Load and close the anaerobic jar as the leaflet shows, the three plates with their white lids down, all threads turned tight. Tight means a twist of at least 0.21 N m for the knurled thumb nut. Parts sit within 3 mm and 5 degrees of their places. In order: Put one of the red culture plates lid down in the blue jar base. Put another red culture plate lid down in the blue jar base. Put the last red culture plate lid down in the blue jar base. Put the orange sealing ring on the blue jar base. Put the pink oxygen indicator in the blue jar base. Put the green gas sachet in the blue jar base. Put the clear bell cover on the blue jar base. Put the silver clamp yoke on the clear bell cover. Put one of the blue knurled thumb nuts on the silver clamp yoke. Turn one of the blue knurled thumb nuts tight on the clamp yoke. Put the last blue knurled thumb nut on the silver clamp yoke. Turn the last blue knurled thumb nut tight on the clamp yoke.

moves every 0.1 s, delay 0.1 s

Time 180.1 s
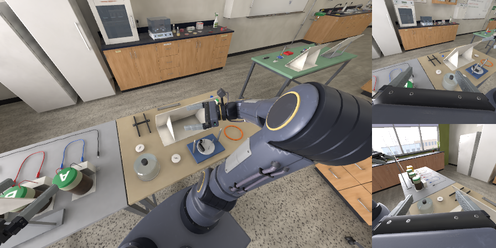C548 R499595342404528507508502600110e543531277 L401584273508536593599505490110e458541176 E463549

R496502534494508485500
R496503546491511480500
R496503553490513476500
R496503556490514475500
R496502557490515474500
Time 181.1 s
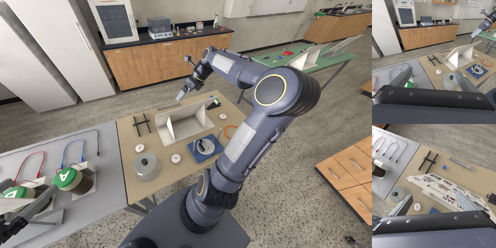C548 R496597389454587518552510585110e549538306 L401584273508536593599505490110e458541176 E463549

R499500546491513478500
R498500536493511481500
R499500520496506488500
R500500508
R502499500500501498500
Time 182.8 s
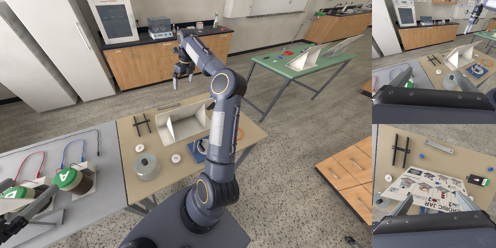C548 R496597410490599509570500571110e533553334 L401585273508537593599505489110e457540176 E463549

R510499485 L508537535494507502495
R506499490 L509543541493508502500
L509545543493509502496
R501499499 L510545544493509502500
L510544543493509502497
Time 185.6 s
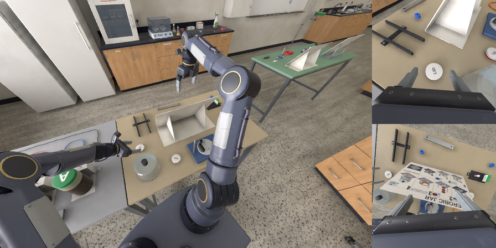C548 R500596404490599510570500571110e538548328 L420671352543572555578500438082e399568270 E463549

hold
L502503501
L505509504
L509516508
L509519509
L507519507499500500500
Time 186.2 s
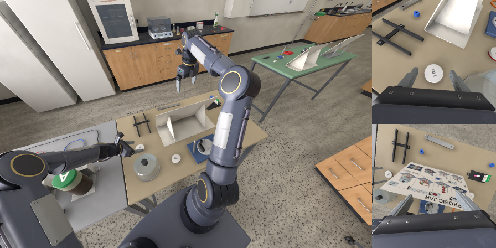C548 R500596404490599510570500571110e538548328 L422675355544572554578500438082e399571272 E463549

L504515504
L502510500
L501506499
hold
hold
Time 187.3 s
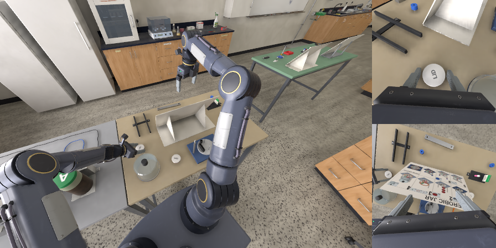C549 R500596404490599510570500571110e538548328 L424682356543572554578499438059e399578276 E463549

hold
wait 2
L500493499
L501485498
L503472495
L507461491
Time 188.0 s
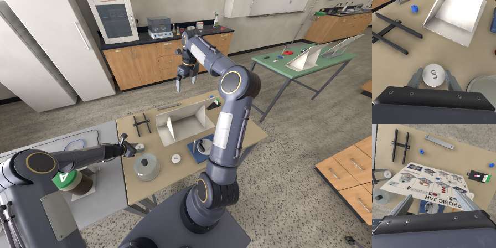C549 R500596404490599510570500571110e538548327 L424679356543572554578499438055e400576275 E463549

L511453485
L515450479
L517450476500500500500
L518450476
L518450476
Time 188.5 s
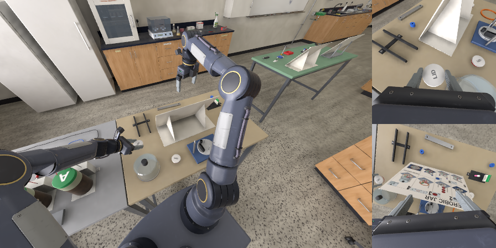C548 R500596404490599509570500571110e538548328 L430657349543572554578500438055e407556264 E463549

L517454477500500500500
L513465482
L508476488
L503489494
L501495497
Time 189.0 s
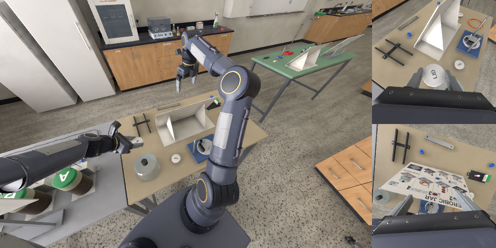C548 R500596404490599510570500571110e537548328 L437637339543572554579500438055e416542249 E463549

hold
hold
hold
B498495499
B493487495
B488476491
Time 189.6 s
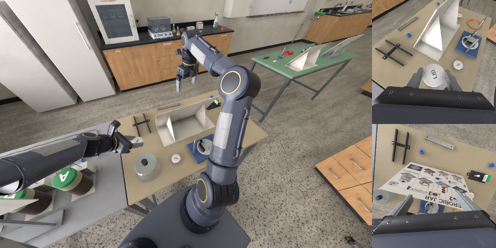C548 R500596404490599510570500571110e538548328 L438635339543572554578500438055e417541248 E463549

B483468488
B478459486
B474452483
B471446480
B469441478
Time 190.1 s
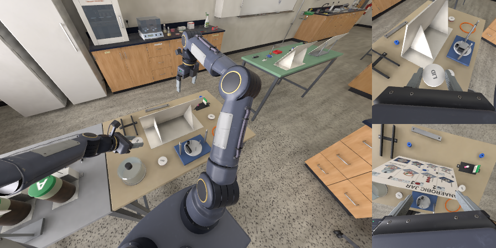C548 R500596404491599510570500571110e538548328 L438635339543572554578500438055e417541248 E463549

B468440478
B466437477
B466438477
B467440477
B469443479
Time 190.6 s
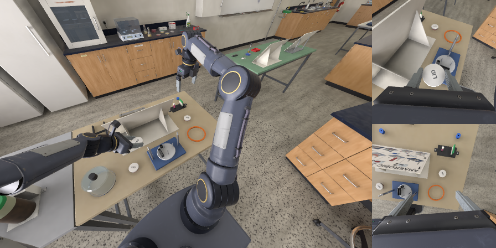C549 R500596404490599509570500571110e538548328 L437635339543572554578500438055e416541248 E463549

B472448481
B476454483
B481463486
B485471489
B490481493
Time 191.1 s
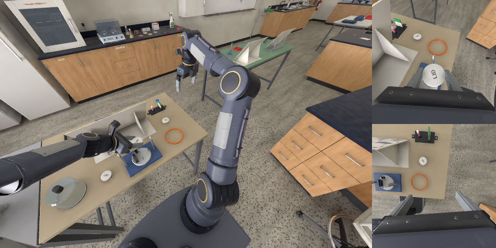C549 R499596404490599509570500571110e537548328 L437635339543572554578500438055e415541248 E463549

B495491497
hold
hold
hold
hold
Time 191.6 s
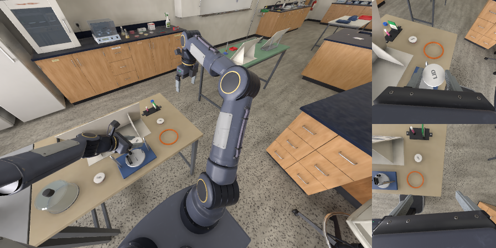C548 R499596404490599510570500571110e538548328 L437636339543572554578500438055e417541248 E463549

hold
hold
hold
R493501490498500504495 L499497497504501498500
R485504479496499509491 L498495494509503496500
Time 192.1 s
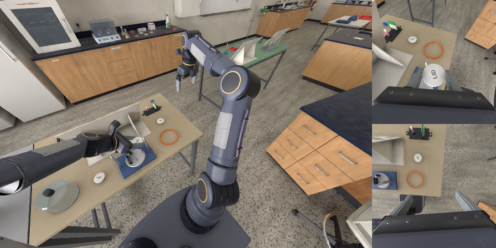C548 R500596404490599509570500571110e538548328 L437635339543572554578500438055e417541248 E463549

R473507464493498515500 L497491490515506493500
R464509453490497520486 L495487486521509491500
R459510446488496523500 L494485485525510489500
R457511443487496525496 L494484484527510488500
R457510444488497525500 L494483484527510488500
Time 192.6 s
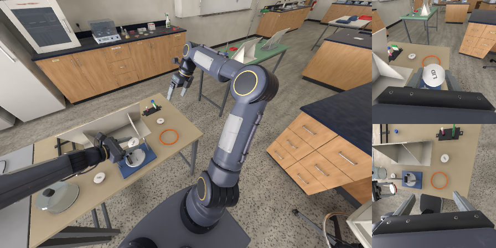C548 R483601384460591493562533572092e544544320 L435630334560544567571511430055e399547240 E463549

R458509444487497526495 L494483482527510488500
R459508445487496526500e510499493 L494483482527510488500
R458509444487496526496e509503499 L494484481527510488500
R459508445488497525500e507505505 L494484480527511488500
R460507445487497525495 L494484479527511488500
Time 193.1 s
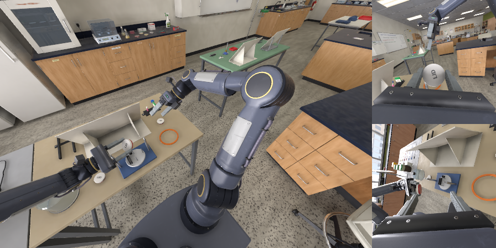C548 R461607356426561472534570563083e549542314 L432621325576497565563531429055e383561236 E463549

R461507446487496526500 L493484479527511488500
R462507446488496526500 L493486478526511488500
R462506446488497526500 L493486478526511488500
R464505448487497525500e501552558 L492486478526510488500
R468503456488497523500e497561559 L493488480523508490500
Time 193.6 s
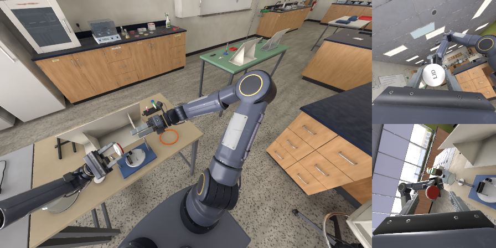C548 R441611328410516458494589546078e551551327 L428614314580455539559550437055e371580239 E463549

R475500467491498519497 L494491484518507492500
R485499480495499512497 L497494490510505495500
R494499490498499506497 L500496494505502498500
R499499496499499502497 L501498497
hold
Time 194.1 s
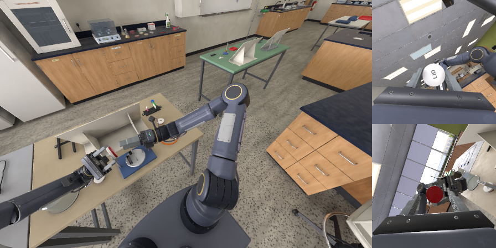C548 R432611316411490455472590535075e549573347 L425610308577440520559558444055e368591241 E463549

hold
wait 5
R502500500 L502499500
hold
hold
hold
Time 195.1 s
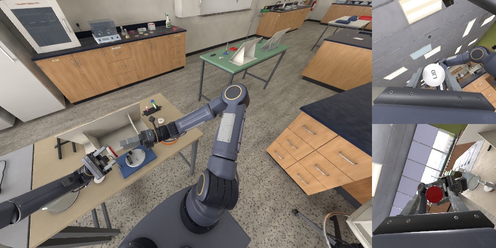C548 R432612317411489455472590534075e548574347 L426610309578440520559558444055e368591242 E463549

R497499495
R493500491
R488500486501501500500
R485501484
R487500485
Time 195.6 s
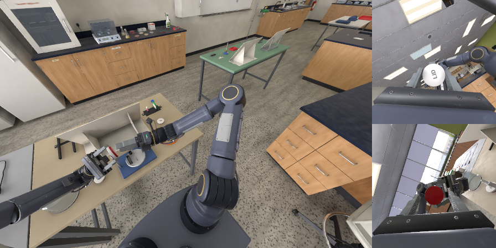C548 R428612313411490455472589535075e546575349 L426610309577440520559558444055e368591242 E463549

R491500489
R496500494
L501500499
hold
R501499499500500500470
hold
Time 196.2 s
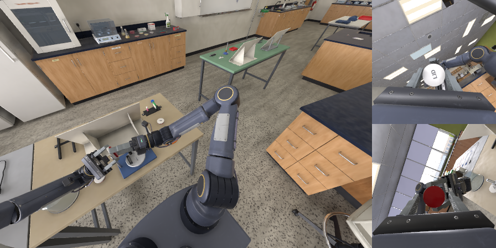C548 R425612309411490455472589535075e542578351 L426610309577440520559558444055e368591242 E463549

hold
R500500499
hold
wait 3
L501499499500500500523
hold
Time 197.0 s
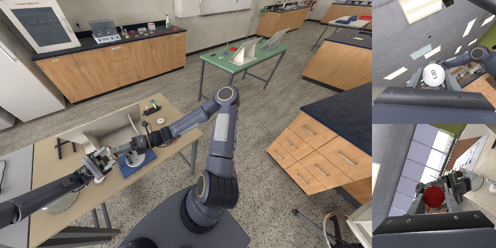C548 R424612309411490455472589535055e542578351 L426611309577440520559558444055e368591242 E463549

hold
hold
hold
hold
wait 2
R504501505501501498500 L495501494499500500500
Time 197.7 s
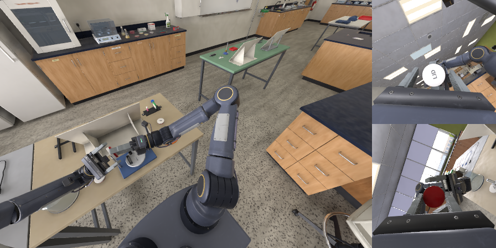C548 R424612309411490455472589535055e542578351 L426610309577440520560558444078e368591242 E463549

R508504511501503495500 L488503489497498500500
R507512516503507488500 L480509487491494500500
R503519518505511481500 L476515488485490500500
R499524518506513477500 L476520493481487500500
R496526517506515475500 L478523498478485501500e502483479
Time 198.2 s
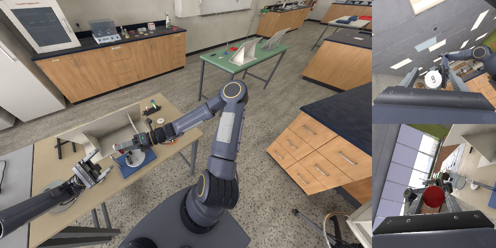C548 R426618317407510466495591541055e545569346 L417615304574444537565549442078e367588234 E463549

R495529517507516473500 L478526501475483501500
R496528516507515472500 L478526501475483501500
R498525514506514475500 L480524500478485500500
R499521512505513478500 L483522499481486500500
R499518512505512480500 L484520499482487501500
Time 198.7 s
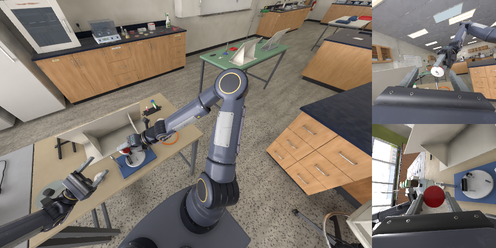C548 R424632325416554493545577545055e536553334 L406628305559468574581526447078e369579223 E463549

R500518512505511480500 L484519499482488501500
R500517511505510481500 L485519499482488500500
R500518512505511480500 L484521499481488500500
R501521514506513477500 L481524498479486501500
R501523516507515474500 L478526497477484501500
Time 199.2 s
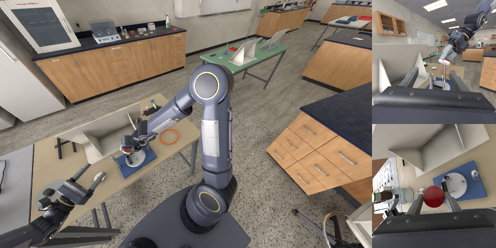C548 R424642332441580513577551538055e516541318 L397639305540497592591511460078e373571219 E463549

R502523516507516473500 L478528496475483501500
R502523514507515474500 L478528495475483501500
R502525513506513477500 L478528494475483500500
R502525509505510482500 L478529495476484500500
R502523506503507488500 L479533497476484501500
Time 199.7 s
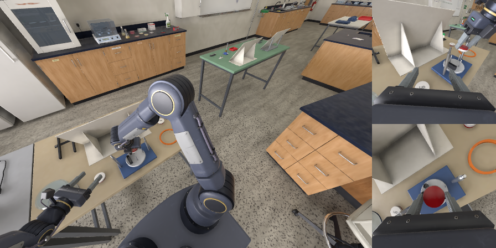C548 R424655340486594532598508518055e491545311 L385654302512538592599500487078e381560219 E463549

R502518503 L482534500479486501500
R502511501 L488532503485490501500
R502505500500500500500 L493525505491494501500
L498515504
L500505502499499500500
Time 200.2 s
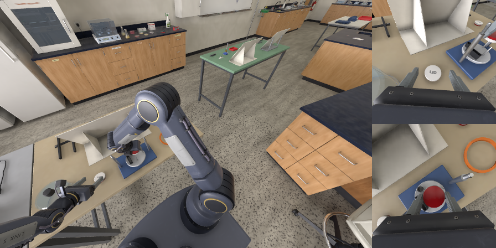C548 R425662341495594534599500514055e482550311 L377670303496562579600500505078e381560227 E463549

hold
hold
R501500500
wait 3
R502499500
hold
hold
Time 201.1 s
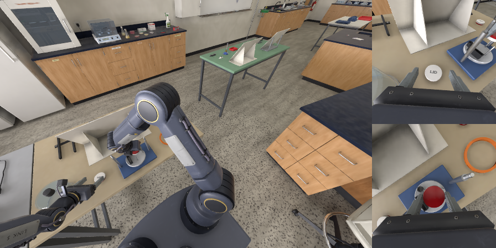C548 R425662341495594534599500514055e482551311 L377671304496562579600500506078e381561229 E463549

hold
R501500500
R501502500500500499500
R501504500
R501504500501500499500
R501503500
R501504499
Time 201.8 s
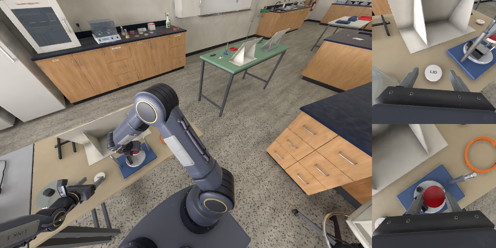C548 R425663341496594534599499514055e481552311 L377671304496562579600500506078e381561229 E463549

R501505500
R502505500
R502505500
R502505500
R501505500
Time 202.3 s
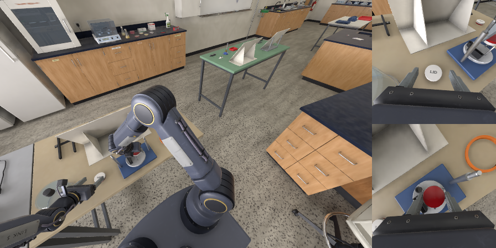C548 R425666341496594535599499514055e479553311 L377671304496562579600500506078e381561229 E463549

R501505500
R501505499
R501505499
R501505500
R502505500
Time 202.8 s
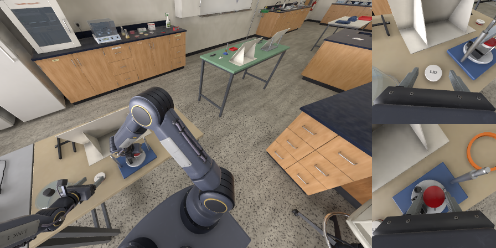C548 R425669341496594535599499514055e477554311 L377671304496562579600500506078e381561229 E463549

R502506500
R502506499
R501505500
R501505500
R501505500
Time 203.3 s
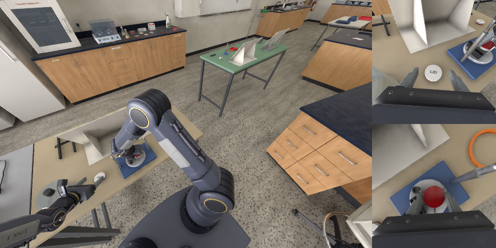C548 R425672341496594535599499514055e475556311 L377671304496562579600500506078e381561229 E463549

R501505500
R501505499
R501506499
R501505499
R501505500
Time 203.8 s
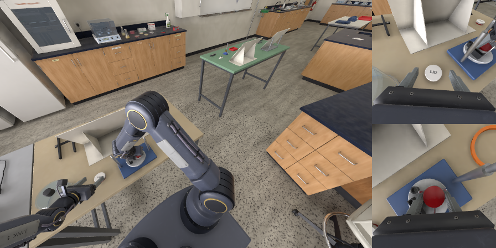C548 R425675341496594535599499514055e473558311 L377671304496562579600500506078e381561229 E463549

R502504500
R502503500
hold
hold
R501499500500500500500
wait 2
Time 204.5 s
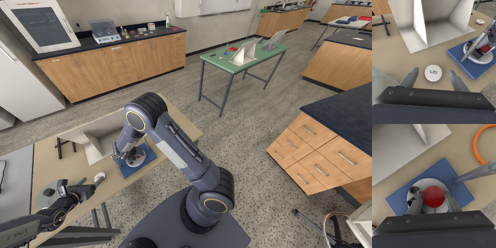C548 R424677341496594535599499514055e473558311 L377671304496562579600500506078e381561229 E463549

hold
hold
R501500500500500500510
R501500500500500500507
hold
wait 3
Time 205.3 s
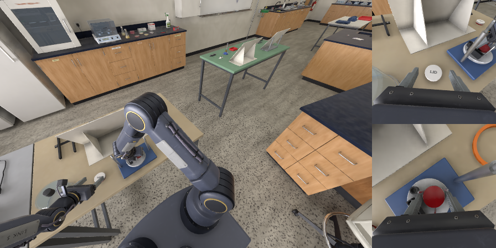C548 R424677341496594535599499514062e472559311 L377671304496562579600500506078e381561229 E463549

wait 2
R502493500 L502503505
R502486500 L501508509
R502474500 L501514513
R502465498 L500518514
R502458492 L501518512
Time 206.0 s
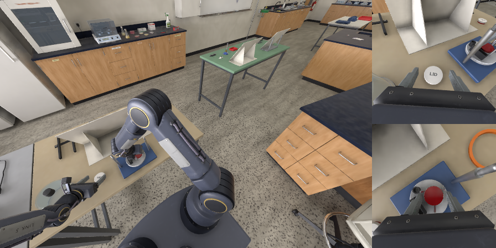C548 R425669341496594535599499514062e476556312 L377675308496562579600500506078e379564233 E463549

R503460487 L501515506
R503467485 L501510502
R503478487 L501506500
R502489492 L501503500
L501501500
